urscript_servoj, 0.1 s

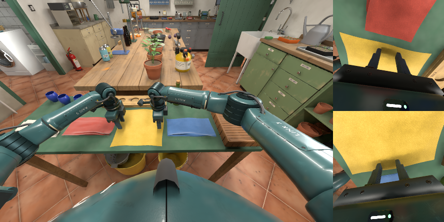R joints 76 3 -90 68 -103 84 -26, 492 39 822, 0 0 -100, 100 2 0, 38. L joints 54 43 -57 91 -116 96 130, 491 247 823, 0 -1 -100, 100 1 0, 41. Torso joints 367. Base. Head 0 45. Camera 111 0 1298, 71 0 -71, 0 -100 0
servoj([1.3205, 0.0484, -1.5682, 1.1826, -1.8027, 1.4694, -0.4465]) # right
rq_move(166) # right
servoj([0.9345, 0.7427, -1.0032, 1.5922, -2.0188, 1.6686, 2.2767]) # left
rq_move(160) # left
set_torso([0.367])
set_base([0.000, 0.000, 0.0000])
set_head([-0.0004, 0.7845])

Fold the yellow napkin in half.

servoj([1.3163, 0.0470, -1.5706, 1.1784, -1.8054, 1.4651, -0.4480]) # right
servoj([0.9309, 0.7417, -1.0052, 1.5892, -2.0221, 1.6632, 2.2756]) # left
set_head([0.0021, 0.7826])
